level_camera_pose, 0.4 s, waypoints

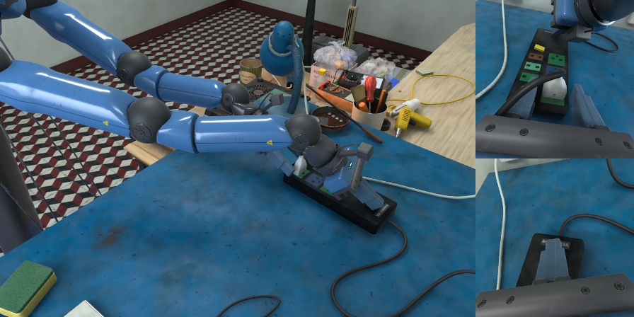R 296 624 645, 73 65 -20, -37 13 -92, 0. L 145 625 774, 66 41 -63, -69 -1 -73, 52. Camera 928, 1 62 78, 100 -1 0
R574656411573565480463513408000 L536656443566541437431499427052

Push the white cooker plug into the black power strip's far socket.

R570652412571567480463513408000 L532654447566542437431499427052
